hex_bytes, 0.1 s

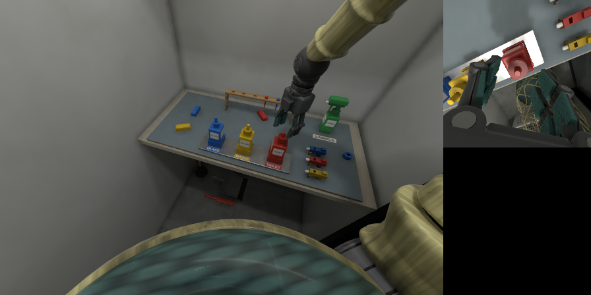R 239 432 470, 0 100 0, 48 0 -88, 58. Camera 643, 0 76 65, 100 0 0

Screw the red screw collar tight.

8008018008008008007C0
